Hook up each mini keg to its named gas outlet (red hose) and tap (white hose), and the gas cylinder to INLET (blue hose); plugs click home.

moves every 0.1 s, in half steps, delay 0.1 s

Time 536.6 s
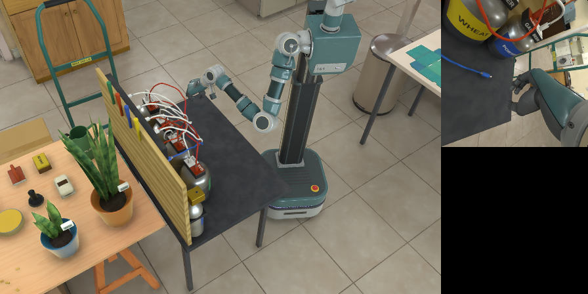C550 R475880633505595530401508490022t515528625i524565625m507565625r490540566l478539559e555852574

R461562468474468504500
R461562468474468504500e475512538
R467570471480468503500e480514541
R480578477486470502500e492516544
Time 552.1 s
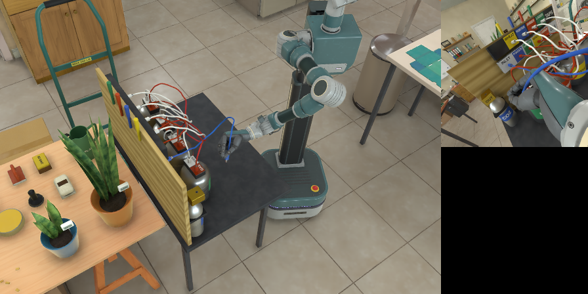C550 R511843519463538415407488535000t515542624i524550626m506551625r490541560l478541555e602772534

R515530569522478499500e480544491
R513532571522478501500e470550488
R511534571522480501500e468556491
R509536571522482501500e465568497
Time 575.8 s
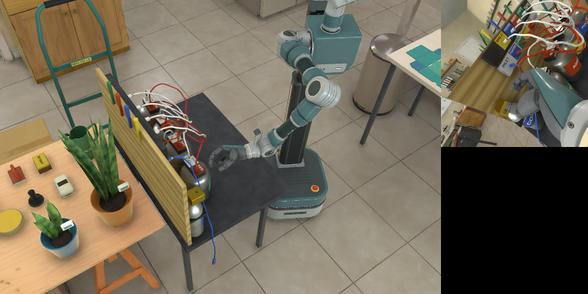C550 R502840501441510420421510560032t515523624i524570626m506570625r490541566l478539559e597770533

hold
hold
hold
B503502500
B509505500
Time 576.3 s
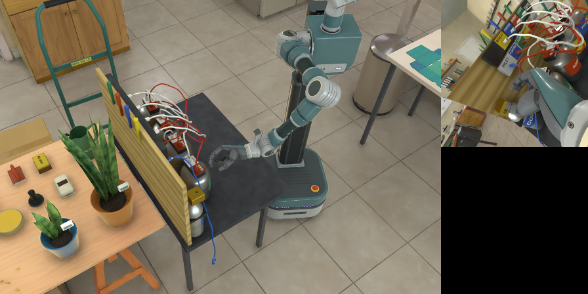C550 R502840501441510420421510560032t515523624i524570626m506570625r490541566l478539559e598770532

B518511500
B528516500
B536521500
B542524501
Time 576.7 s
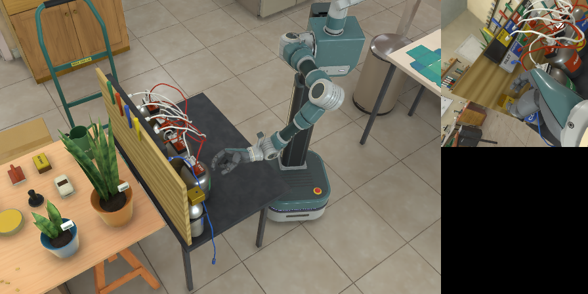C550 R507840493441510420421510560032t515523624i524570626m506570625r490541566l478539559e604770523

B546526501
B549528500
B551529500
B551530500
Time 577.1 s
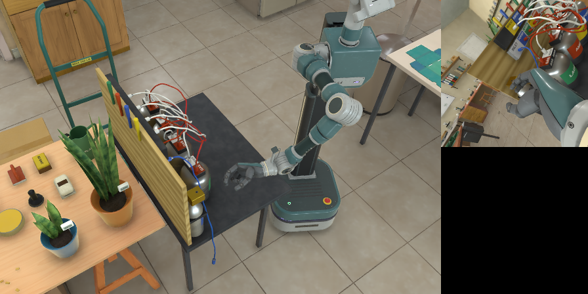C550 R520840474441510420421510560032t515523624i524570626m506570625r490541566l478539559e617770503

B549529501
B546527500
B542524500
B536520500
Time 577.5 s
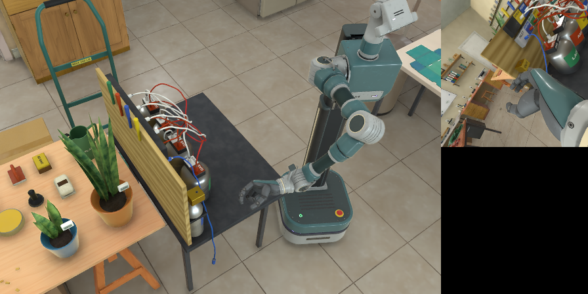C550 R534840454441510420421510560032t515523624i524570626m506570625r490541566l478539559e630769484

B529516500
B521512500
B512507500
R503498504
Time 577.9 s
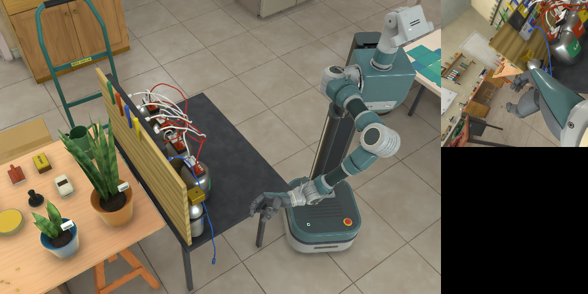C550 R541840443441510420421510560032t515523624i524570626m506570625r490541566l478539559e637769475

hold
hold
hold
hold
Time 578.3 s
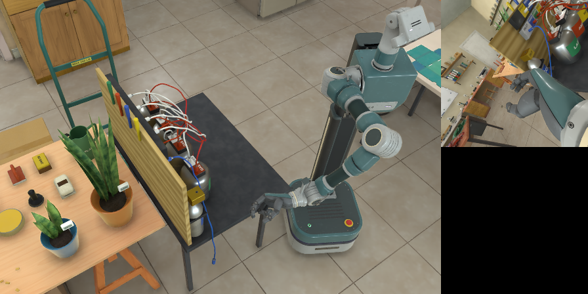C550 R541840444441510420421510560032t515523624i524570626m506570625r490541566l478539559e636770475

hold
hold
hold
hold
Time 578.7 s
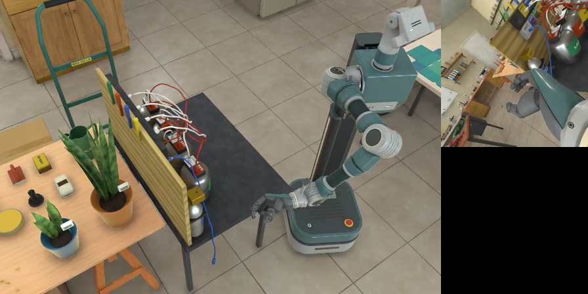C550 R541840443441510420421510560032t515523624i524570626m506570625r490541566l478539559e637770475

hold
R502498502
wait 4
R500498502
hold
hold
hold
R503500504
R503506504e496510499
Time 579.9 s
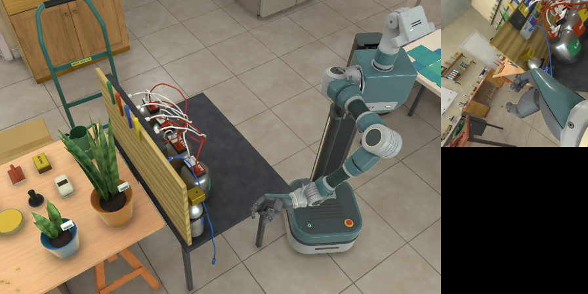C550 R541840443441510420421510560032t515523624i524570626m506570625r490541566l478539559e637770475

R502512502e496516499
R500518502e496524499
R500524502e498528500
R503532504e498536500
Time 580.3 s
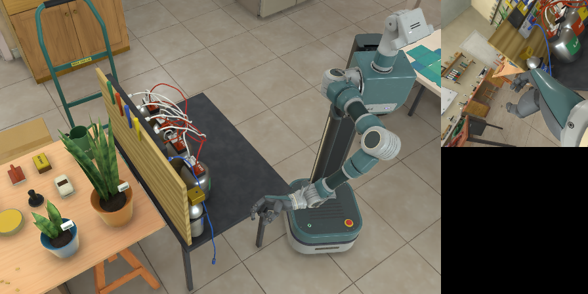C550 R541844443441510420421510560032t515523624i524570626m506570625r490541566l478539559e636774475

R502538502e500540500
R502542502e498546498
R502548502e498552498
R501552504e496554499
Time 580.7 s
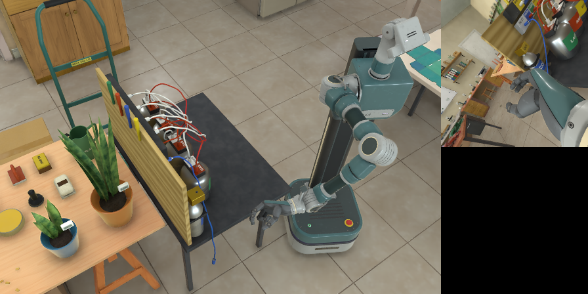C550 R541853443441510420421510560032t515523624i524570626m506570625r490541566l478539559e636783475

R500550502e498552498
R502540502e496544499
R502534502e498538500
R502540502e498544500
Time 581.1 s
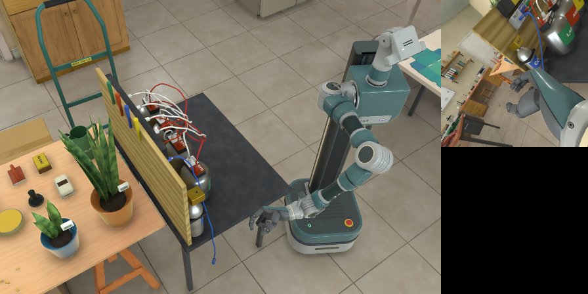C550 R541862443441510420421510560032t515523624i524570626m506570625r490541566l478539559e636791475

R502544502e498548500
R502544502e498548500
R502546502e500548500
R500546502e496550499
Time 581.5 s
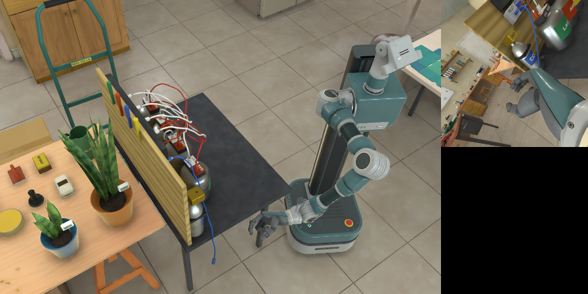C550 R541873443441510420421510560032t515523624i524570626m506570625r490541566l478539559e636803475

R500544502e498548498
R500536502e498540500
R503538504e498542500
R503544504e498546500
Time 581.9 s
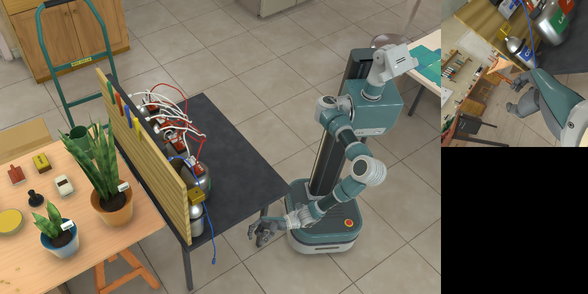C550 R541882443441510420421510560032t515523624i524570626m506570625r490541566l478539559e636812475

R502548502e500548500
R502544502e498548500
R502542502e498546500
R500544502e500548500
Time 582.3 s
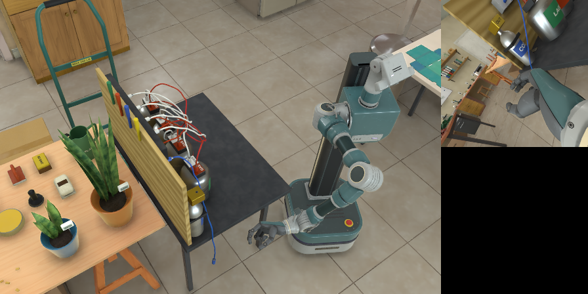C550 R541892443441510420421510560032t515523624i524570626m506570625r490541566l478539559e636821475

R500548502e498550498
R502540502e496542499
R502536502e498538500
R500540502e500544500
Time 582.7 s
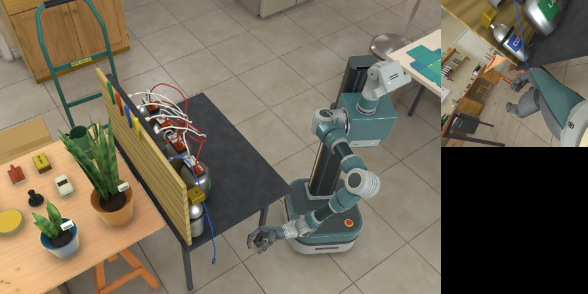C550 R541900443441510420421510560032t515523624i524570626m506570625r490541566l478539559e636828475

R500544502e498548500
R502544502e498546500
R502542502e498546500
R502544502e498548500
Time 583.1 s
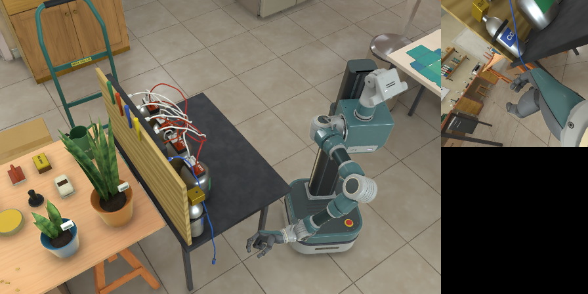C550 R541910443441510420421510560032t515523624i524570626m506570625r490541566l478539559e636840475

R500546502e500550500
R500546502e500550500
R502546502e500548500
R502546502e496550499
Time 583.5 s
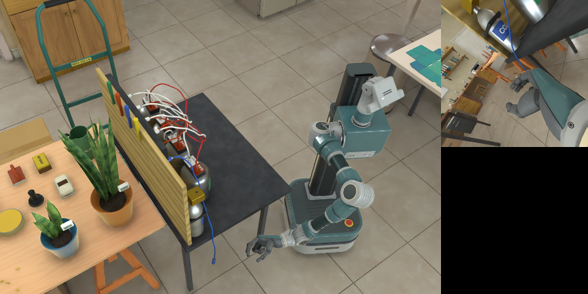C550 R541920443441510420421510560032t515523624i524570626m506570625r490541566l478539559e636850475

R500542502e496546499
R500540502e496544499
R502538502e498542500
R502538502e500542500
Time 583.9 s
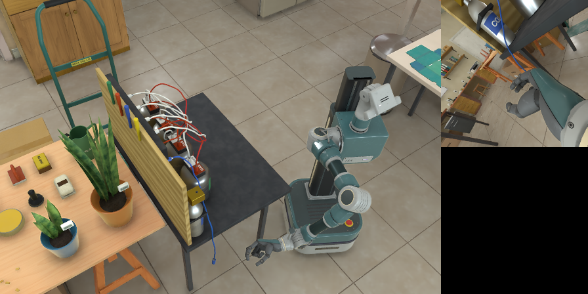C550 R541928443441510420421510560032t515523624i524570626m506570625r490541566l478539559e636857475

R500534502e500540500
R500530502e498534500
R502524502e498528500
R502516502e500520500
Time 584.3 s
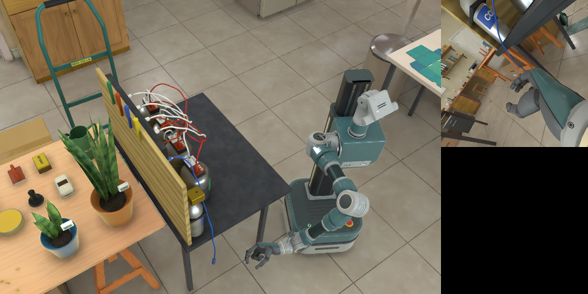C550 R541936443441510420421510560032t515523624i524570626m506570625r490541566l478539559e636866475

R500508502
Re496508499
hold
hold
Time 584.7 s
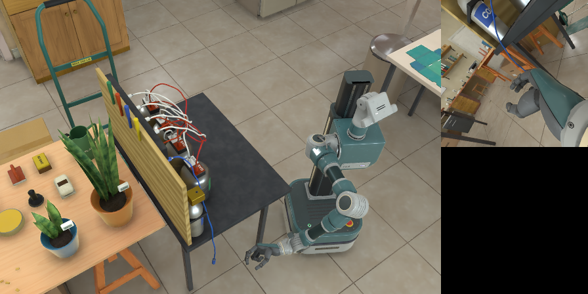C550 R541937443441510420421510560032t515523624i524570626m506570625r490541566l478539559e636867475

hold
R489518518500506502500
R475536536501510506500
R466548546503514506500
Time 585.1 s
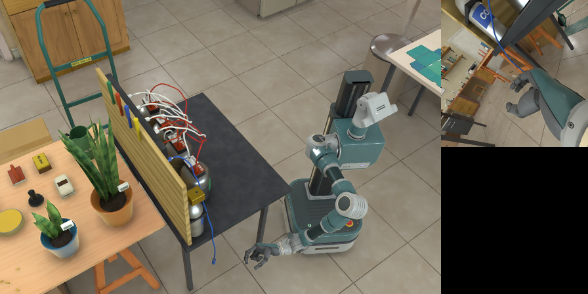C550 R538941447438510422423509563032t515523624i524570626m506570625r490541566l478539559e634871474

R466546546503514506500
R468546545503514506500
R468546545503514506500
R468546543501514506500
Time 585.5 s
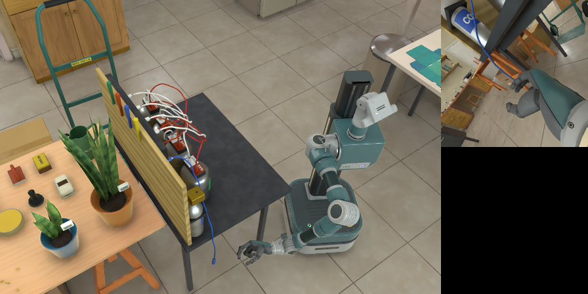C550 R532950455431509428429505570032t515523624i524570626m506570625r490541566l478539559e630880473

R470544541501512506500
R480528527501508504500
hold
hold
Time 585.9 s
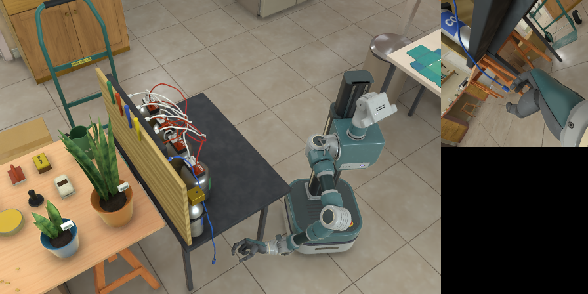C550 R526957462425507434434502575032t515523624i524570626m506570625r490541566l478539559e624890473

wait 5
R500500500
hold
hold
R502498502
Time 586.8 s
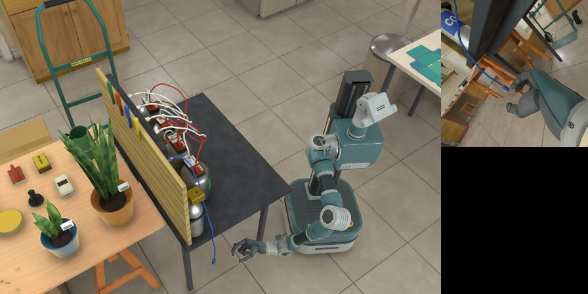C550 R526957461425507434434502575032t515523624i524570626m506570625r490541566l478539559e624890473

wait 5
R474512504498498502500t500501500i500499500m500499500
R449528508496494503500t501506499i500496499m500497499r500500499l501500499e456546505
R435536510497494505500t500502500i500498500m500498500r500499500l501500500
R437534510495494505500t500504500i500497500m500498500
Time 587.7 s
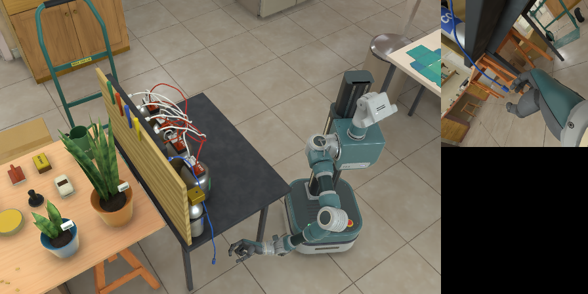C550 R521960462426505433433502574029t515525624i524569625m506569625r490541566l479539559e620894474

R439534509495492505500t500509498i499495499m500495499r500500498l500500498
R443532509496492503500t500501500i500499500m500499500r500501500l500500501
R464520505t500497501i500502501m500501501r500500501
R488504502498498500500i500503501m500503501
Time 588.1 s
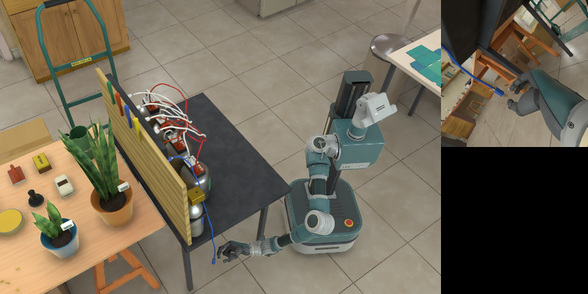C550 R508967463430501429429503570018t515532623i523564625m506565624r490540565l479539558e610907477

Ri500502500
hold
Rt500499500
hold
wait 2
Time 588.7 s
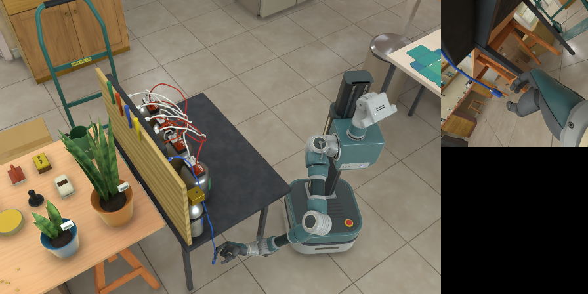C550 R506968463430500428428503570027t515526624i524568625m506568625r490540566l479539560e609908478

R491484495497502507500t500503500i500499500m500499500
R482468487496502511500t500507499i500497499m500496499r500501498l500500499
R479464483496500513500t500502500i500499500m500499500r499500500
R481470483496500511500t500499500i500499500m500499500e480496501
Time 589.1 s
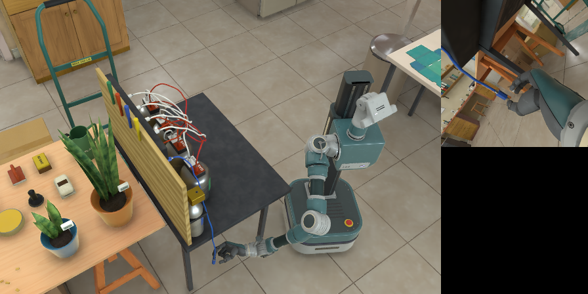C550 R503963461430494429429501570020t515530624i524566625m506566625r490540565l479539559e607907478

R482478487r500500501e478494501
R484484486498500502500
hold
R499496496
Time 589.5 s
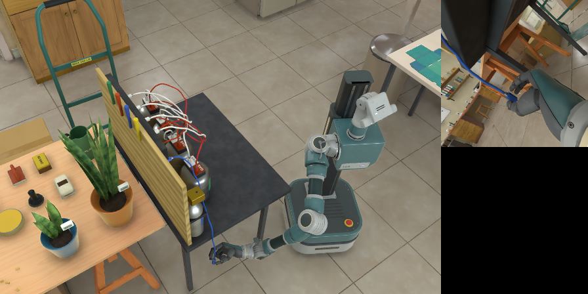C550 R500960458430491429429499570023t515528624i523566625m506566625r490540566l479539559e604906478

Rl500500501
hold
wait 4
R498500502501500496500t500505500i500496500m500495500
R496500503501500494500
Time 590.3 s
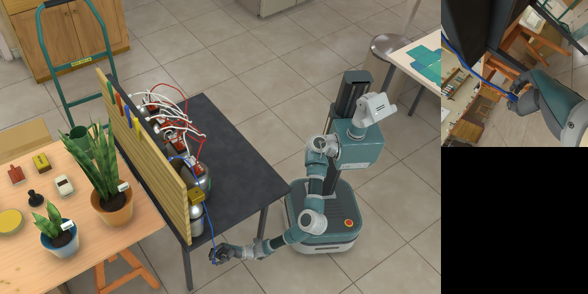C550 R500960458430492429429499570022t515528624i523566625m506566625r490540566l479539560e604906478

R498498500501500496500i500495500m500495500
Rt500504500i500495500m500495500
Rt500499500i500495500m500500499
Rt501506498i500498499m500497498l500500499
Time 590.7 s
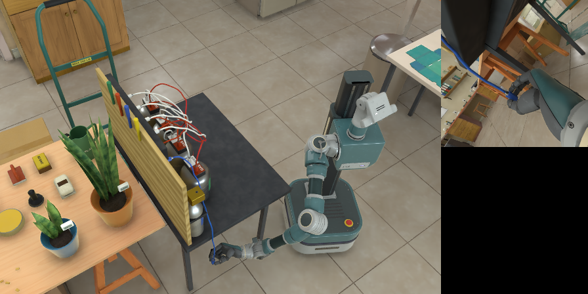C550 R500960458430494429429501570014t515531625i524560626m507560626r490540566l479539560e604905477

Rt502520493i499493497m499492496r500500497l500500498
Rt504531487i498488495m499486494l501500497
Rt504532485i497485494m499485493r500500497
Ri497484494m499484493r500500497l501501497
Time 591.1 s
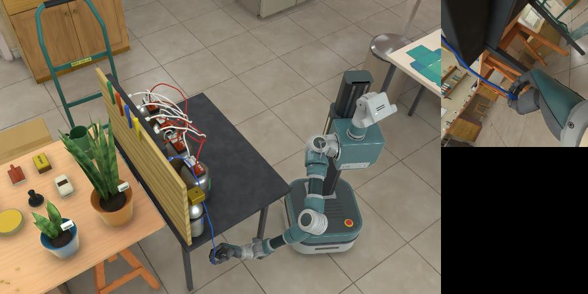C550 R500960458430494429429501570011t515534624i524560625m506560625r490540564l479539558e604905477

Rt503531486r500500497
Rt503530486r500500497l500500498
Ri497484493m499484492r500500497l500500498
hold
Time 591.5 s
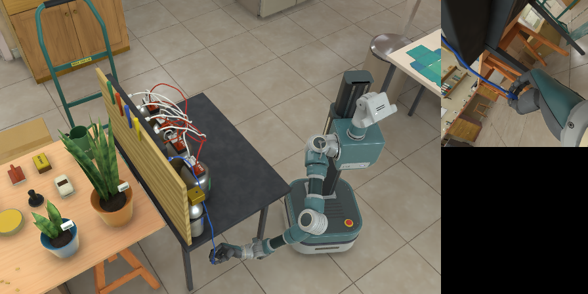C550 R500960458430494429429501570011t515534624i524560625m506560625r490540561l479540555e604905477

R500496502t503529487i497485494m499485493r500501497l500501498
Rt503526489i498487495m500487494l500501498
R502492500t503524490
R505482495t502523491i498488495m500488494r499501499l500501499
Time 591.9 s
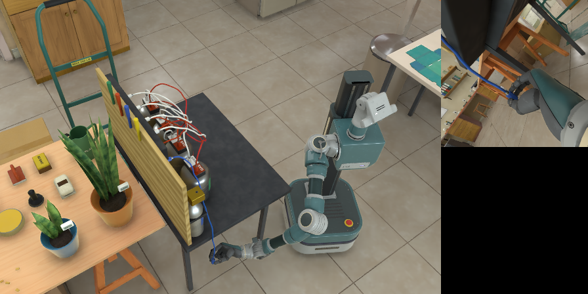C550 R499960458430494429429501570011t515534624i523560625m506560625r490541557l479541552e604905477

R509472491t502522492i498489496m499489495l500501499
R507478493r499501499
R504490497t502521492r500502499
Ri498490496
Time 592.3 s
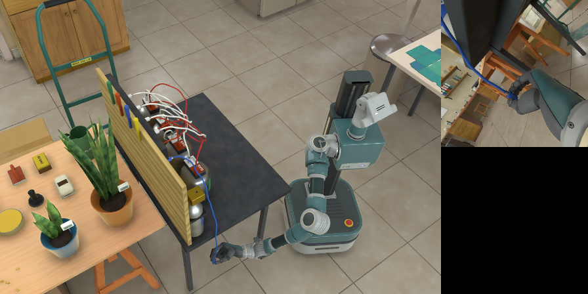C550 R501956456430494429429501570011t515533624i524560625m507560625r490542556l478542551e606902476

hold
Rt501520493m499490496
Ri499490497
hold
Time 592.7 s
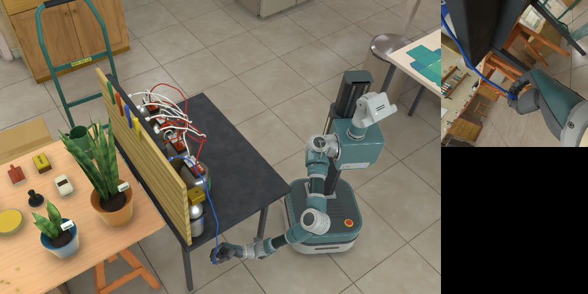C550 R501956456430494429429501570011t515533624i523560625m507560625r490543556l478542551e606902476

hold
hold
hold
hold
R519478493
